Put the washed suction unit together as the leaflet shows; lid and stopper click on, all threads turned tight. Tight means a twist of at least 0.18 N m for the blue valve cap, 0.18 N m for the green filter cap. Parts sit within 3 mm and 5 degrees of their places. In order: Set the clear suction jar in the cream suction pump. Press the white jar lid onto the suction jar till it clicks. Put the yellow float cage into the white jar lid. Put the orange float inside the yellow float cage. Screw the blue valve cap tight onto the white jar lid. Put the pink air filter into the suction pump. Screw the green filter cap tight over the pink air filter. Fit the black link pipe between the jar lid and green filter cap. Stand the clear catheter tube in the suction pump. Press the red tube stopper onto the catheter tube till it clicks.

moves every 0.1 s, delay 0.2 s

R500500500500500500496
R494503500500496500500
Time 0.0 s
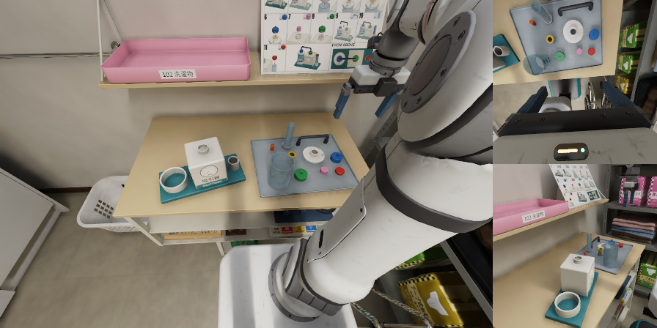C552 R576586358500600499600500504110e537515275

R484507501500490500500
R474517501500485500500
R468528502500482500500
R465535502500481500500
R464537502500481500500
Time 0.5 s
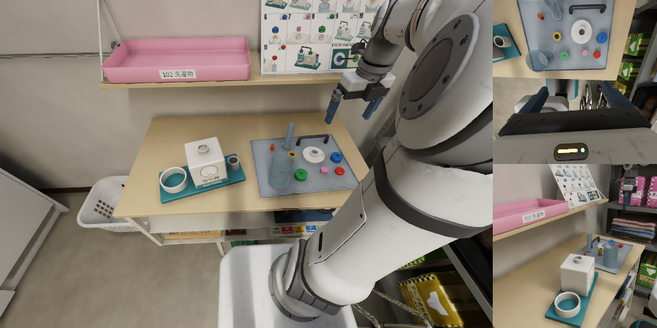C552 R569591358500600499598500519106e536515273

R463537502501481500500
R464537502501480501500
R464537502500480501500
R464537502500481500500
R464537502500481500500
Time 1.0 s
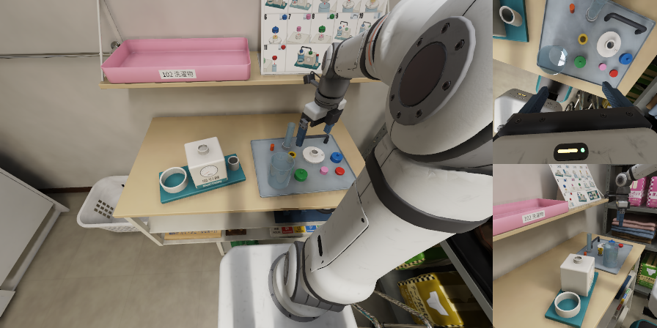C552 R550610360500600500585500552106e535515274

R464537502501481501500
R471535502500484501500
R480532501500489500500
R490523501
R496510500501498501500
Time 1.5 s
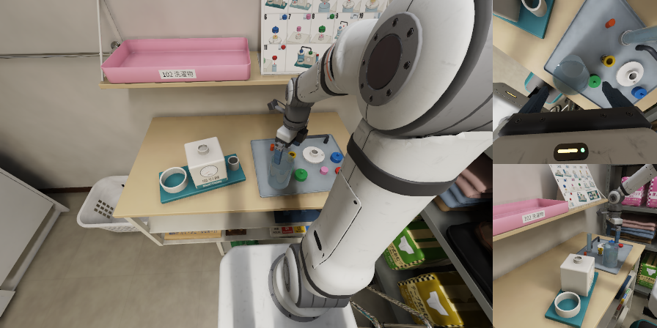C552 R533629361500600499565500576106e533516283

hold
hold
R501500500
R501505499
R502511497
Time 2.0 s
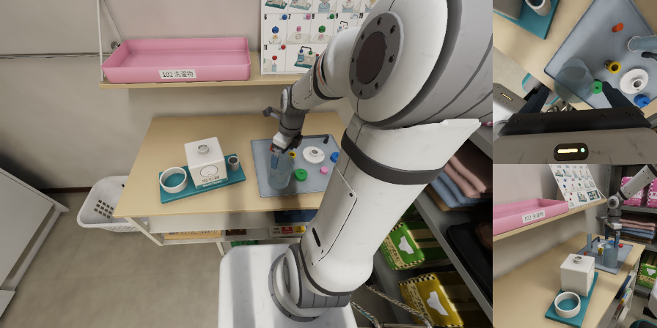C552 R531633361500600500562500578106e533517287

R502519497
R501523498499501500493
R500520500
R500513500500500500500
R500506499
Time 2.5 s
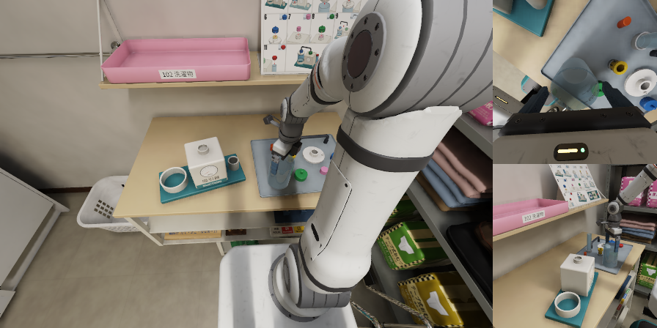C552 R532641360500600499563501578102e533518291

hold
hold
R500500500500500500486
hold
hold
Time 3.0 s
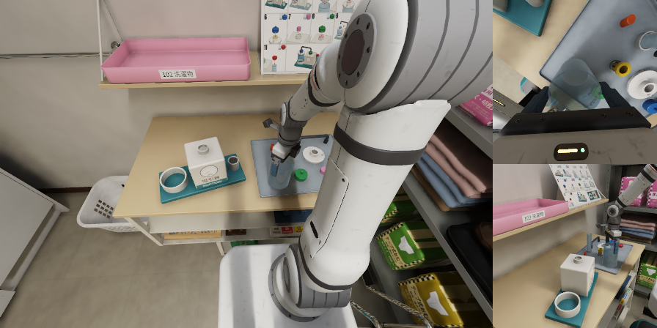C552 R532644360500600500563500578095e533519294

hold
R500497500500501500500
R500483500500505500500
R500466500500509500500
R500451500500513500500
R498444500500516500500
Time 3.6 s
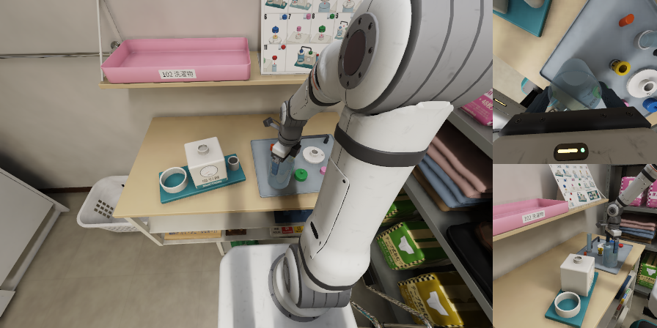C552 R532641359500600500565501576090e533518292

R490443499500518500500
R479447496500519500500
R464459495500518500500
R453471494500518500500
R445480493500518501500
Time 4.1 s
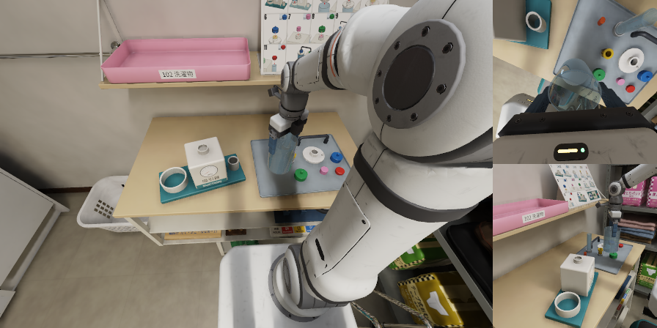C552 R528614359500600500584500554090e532515275

R443484492500518501500
R442486492500518501500
R442488492499518501500
R442488492500518501500
R442488492500519501500
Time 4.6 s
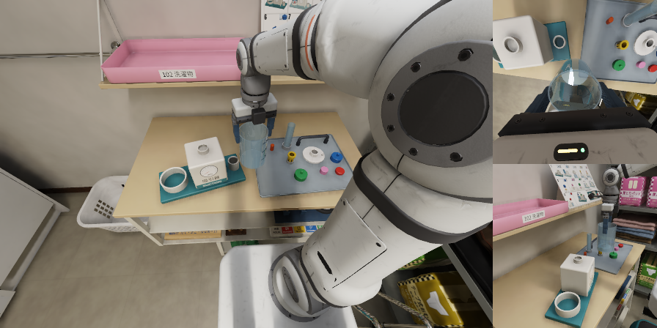C552 R501603356501600500597499524090e531515273

R442487492500519501500
R442487493500518501500
R442487492500518501500
R442488492499518501500
R442489493499518501500
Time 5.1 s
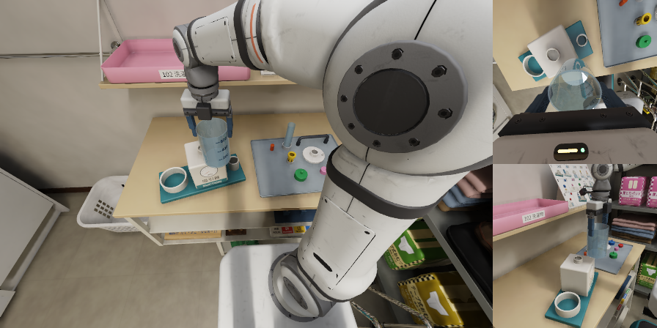C552 R471596352501600500600499491090e524516278

R442492494500518501500
R444505497500515501500
R450520500500511501500
R463538507500506500500
R475549511
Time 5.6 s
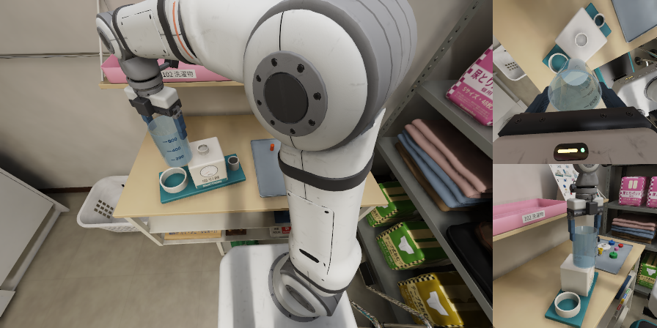C552 R442592349500600500592500461090e510520287

R483556513
R487556513500500501500
R490548511
R492537508
R495521505
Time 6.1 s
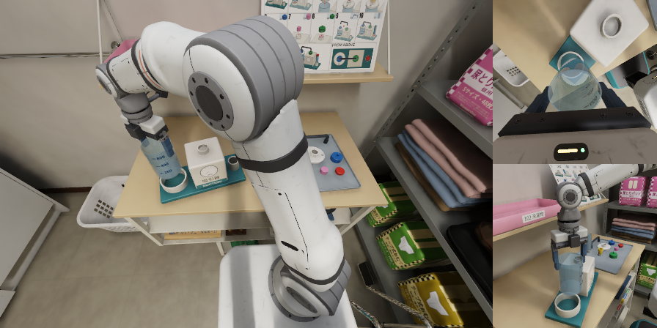C552 R428616354500600500590500456090e496527297

hold
hold
hold
R502504501
R503508501
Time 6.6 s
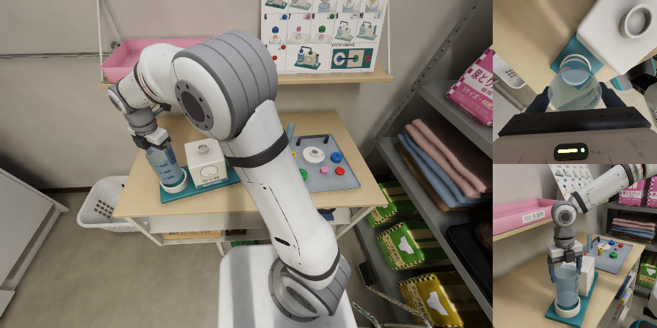C552 R426627356500600500590500456090e491531301

R502510501
R501510500
R500513500
R500516500
R500518500
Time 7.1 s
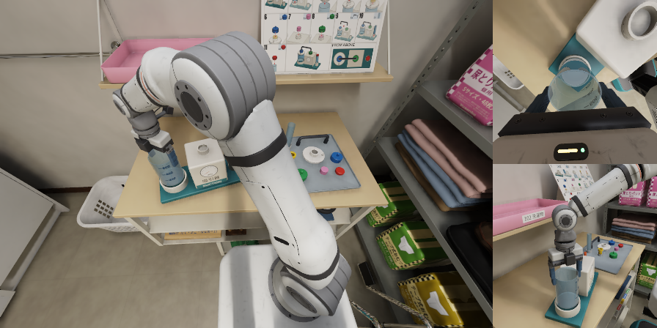C552 R427631356500600500590500456090e491531302

R500517500
R500513500
R500508500
hold
hold
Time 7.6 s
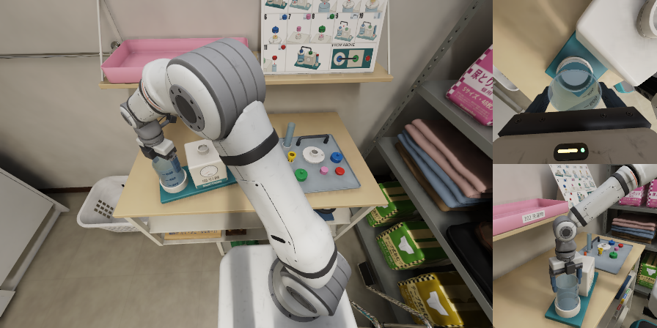C552 R427639357500600500590500456090e488534304

R500501500500500500511
hold
hold
hold
hold
hold
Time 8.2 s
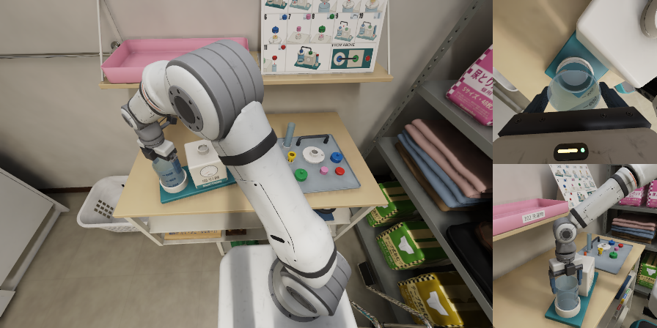C552 R427640357500600500590500456099e488534304

R500497499
R501484499
R502469500500499500500
R508460502500496500500
R518462505500492500460
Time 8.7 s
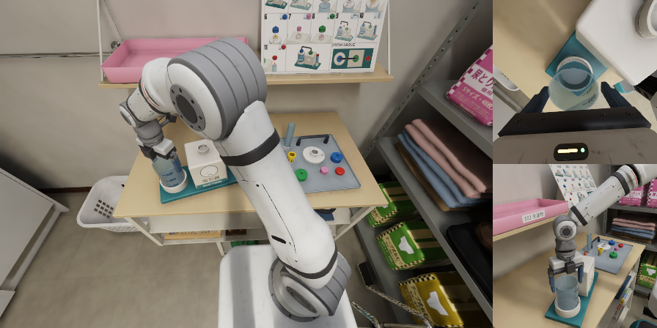C552 R427636356500600500590500456101e489533303

R534475509500489500460
R547488512500488499460
R554495514500488499460
R555496514500488500466
R555496514500488500500
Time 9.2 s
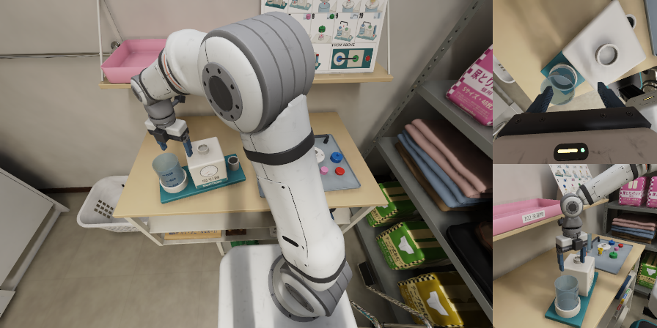C552 R442623360500600500596500471083e500526299

R554496514500488499500
R554497514500488499500
R554498513500488499500
R555499514501489499500
R554502514501489499500
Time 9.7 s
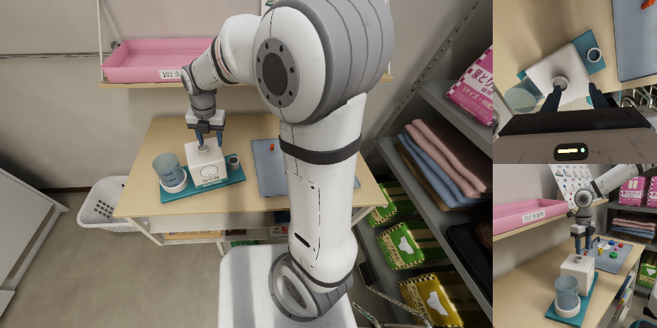C552 R471621367499600499600501493054e514521296

R554504514500488499500
R554506514500488499500
R554509514500488499500
R554511514500488500500
R553513514500488500500
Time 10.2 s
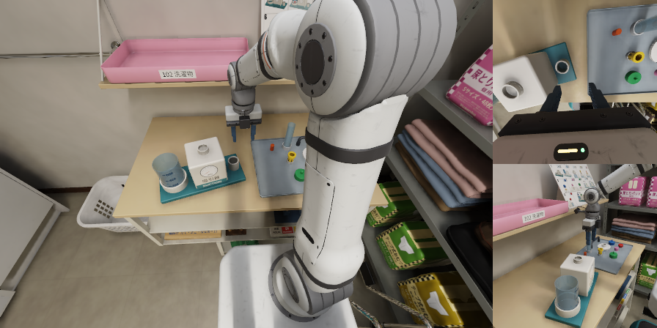C552 R499623374500600500599500514054e523520295

R553515513501488499500
R552517513501488499500
R551519513500488499500
R550520514500488499500
R550522513500488499500
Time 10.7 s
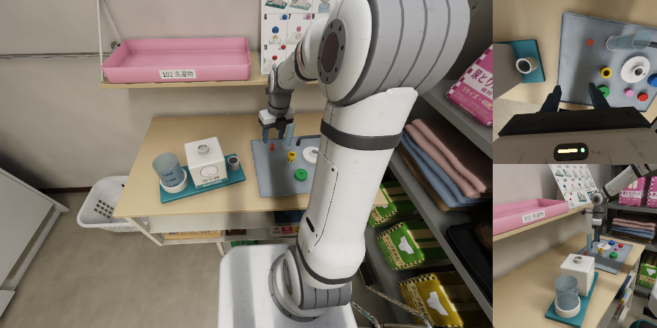C552 R526630381499600500594501535054e530521301

R550522513500488499500
R550523513500488499500
R549523513501488499500
R549523512501489499500
R550522513500489499500
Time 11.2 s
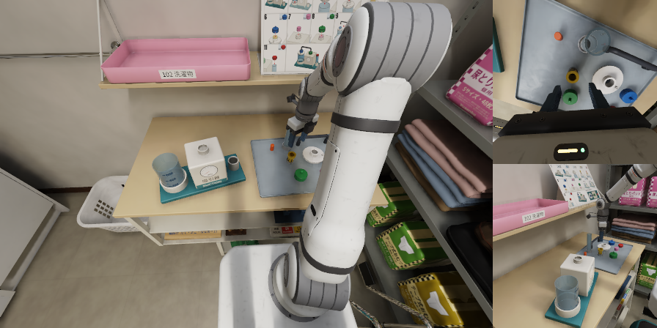C552 R552642387500600499584501554054e539526312

R547523512500489499500
R535524509500491500500
R521523505501495500500
R510514503
R503505501
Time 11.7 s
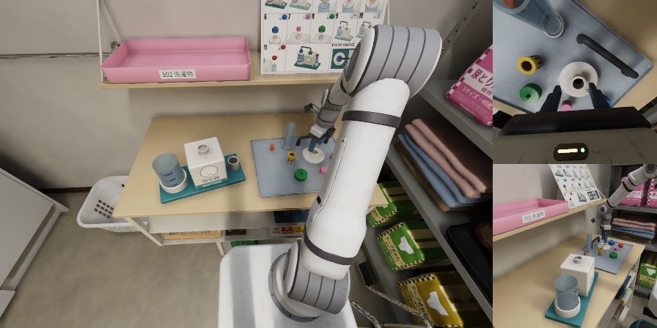C552 R574654392499600499573501569054e551535324

hold
hold
R499506499
R499512498499500500493
R500518499
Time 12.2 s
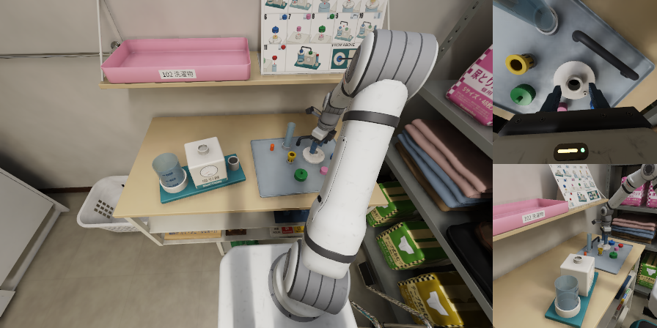C552 R576657393500600500572500569054e553537326

R500519500
R500513500
hold
hold
R500499500501500500460
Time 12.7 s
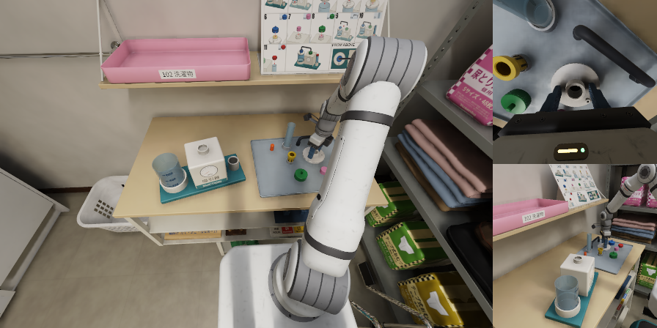C552 R576665392500600499572501569053e554540329

R500500500501500500460
R500500499500500500462
hold
R500497500
R500484500500502500500
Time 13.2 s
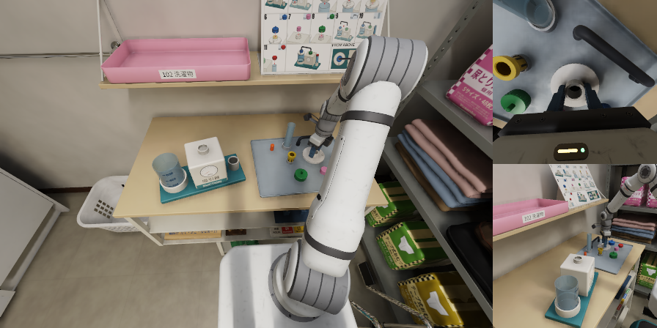C552 R576664392500600500572500569037e554540329

R499469500500505500500
R490457498500508500500
R479455495500509500500
R465464491500510500500
R455474488500510500500
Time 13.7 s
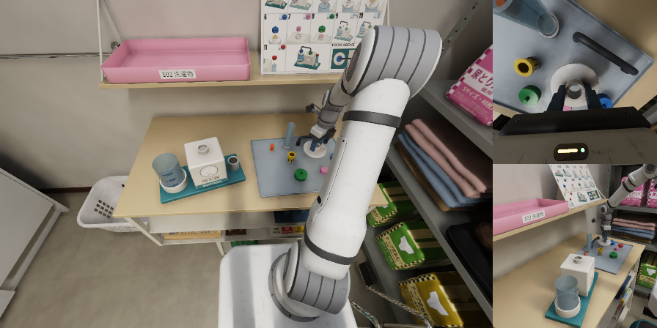C552 R573651392500600500578500563037e552535324

R449481487500510500500
R448481487500510501500
R448481487500510501500
R448481487499510501500
R448482486499510501500
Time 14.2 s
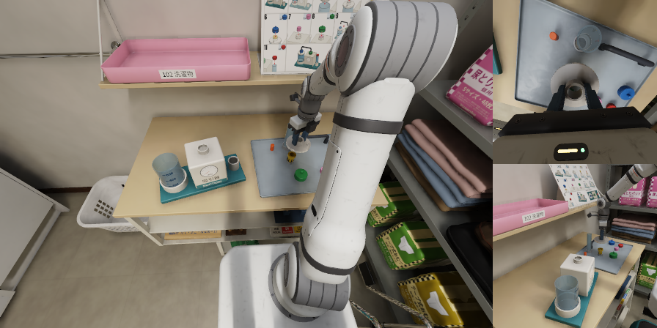C552 R549638386500600500588499548037e540526312

R449481487500510501500
R449481487500510501500
R448481487500510501500
R448481487500510500500
R448481487500510500500
